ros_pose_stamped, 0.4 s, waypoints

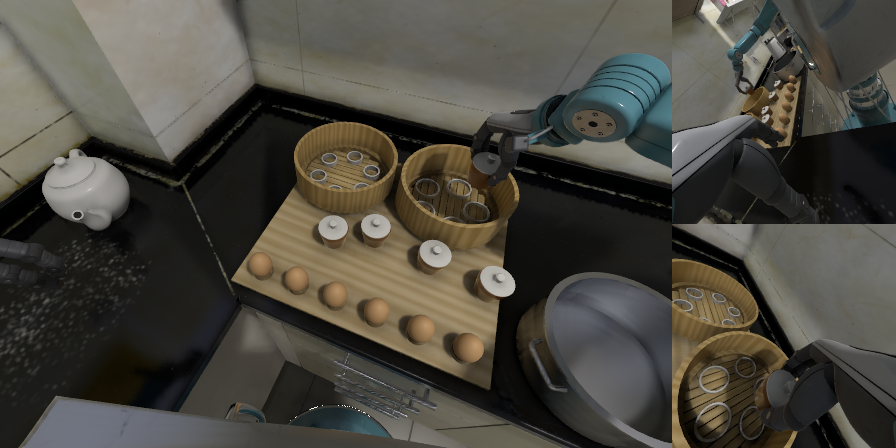R 575 -219 155, 0 0 -100, 97 23 0, 50, tips 15 15 124, 21 79 126, 4 79 125. L 241 412 211, 1 0 -100, -37 93 -1, 96, tips 15 12 123, 21 -106 124, 4 -106 125. Base. Head 6 54. Camera 148 8 534, 58 6 -81, 11 -99 0
right_pose: {position: {x: 0.5753, y: -0.2187, z: 0.1553}, orientation: {x: 0.621, y: 0.784, z: 0.001, w: 0.001}}
right_gripper: {position: 0.0497}
right_thumb: {thumb_x: 0.0153, thumb_y: 0.0146, thumb_z: 0.1245}
right_index: {index_x: 0.0209, index_y: 0.0794, index_z: 0.1256}
right_middle: {middle_x: 0.0037, middle_y: 0.0793, middle_z: 0.1251}
left_pose: {position: {x: 0.2412, y: 0.4120, z: 0.2109}, orientation: {x: -0.186, y: 0.983, z: -0.002, w: 0.002}}
left_gripper: {position: 0.0960}
left_thumb: {thumb_x: 0.0151, thumb_y: 0.0120, thumb_z: 0.1231}
left_index: {index_x: 0.0212, index_y: -0.1056, index_z: 0.1242}
left_middle: {middle_x: 0.0041, middle_y: -0.1062, middle_z: 0.1253}
base: {forward: 0.0000, left: 0.0000, turn_left: 0.000}
head: {pan: 0.111, tilt: 0.948}

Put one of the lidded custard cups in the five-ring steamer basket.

right_pose: {position: {x: 0.5791, y: -0.2506, z: 0.1110}, orientation: {x: 0.646, y: 0.764, z: 0.002, w: 0.000}}
right_gripper: {position: 0.0350}
right_thumb: {thumb_x: 0.0163, thumb_y: 0.0287, thumb_z: 0.1224}
right_index: {index_x: 0.0205, index_y: 0.0687, index_z: 0.1244}
right_middle: {middle_x: 0.0038, middle_y: 0.0747, middle_z: 0.1242}
left_pose: {position: {x: 0.2411, y: 0.4119, z: 0.2109}, orientation: {x: -0.186, y: 0.983, z: -0.002, w: 0.002}}
base: {forward: -0.0002, left: -0.0002, turn_left: 0.000}
